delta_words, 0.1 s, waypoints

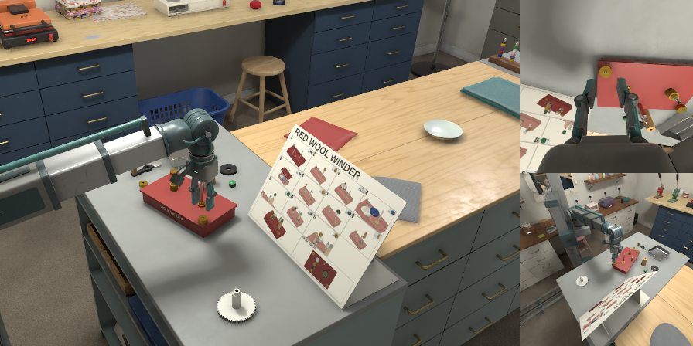R -121 873 1152, 0 100 1, -83 0 55, 35. Base. Camera 986, 2 56 83, 100 -4 0

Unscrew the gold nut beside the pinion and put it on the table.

R left 1 down 23 near 4 cw 1 B500500500
